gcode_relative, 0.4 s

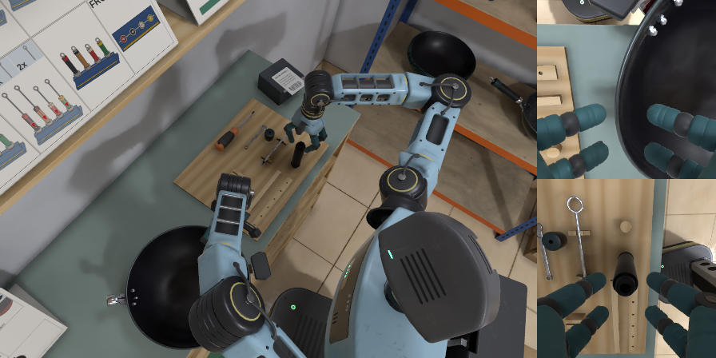R 328 -414 163, 0 0 -100, -97 24 0, 36, tips 19 -26 131, 19 26 131, -19 26 131, -19 -26 131. L 426 -78 109, 4 17 -98, 24 96 17, 30, tips 19 23 109, 19 -23 109, -19 -23 109, -19 23 109. Base. Camera 275 225 1090, 9 -46 -88, -93 -36 9

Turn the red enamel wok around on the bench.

T2 G91 G1 X-0.8 Y2.7 Z-20.4 A0.0 B0.0 C0.0 S30.0
